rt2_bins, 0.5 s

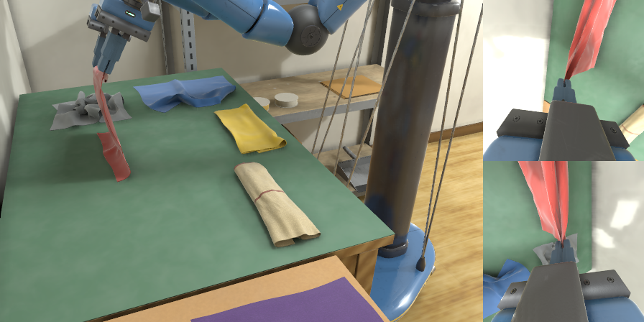R 710 -116 987, 43 0 -90, 90 0 43, 4. L 711 107 1048, 51 0 -86, -86 0 -51, 2. Base. Camera 767 962 1312, -31 -81 -50, -93 36 -2

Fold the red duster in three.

0 104 128 104 129 141 128 255 104 128 105 128 140 127 255 128 128 128
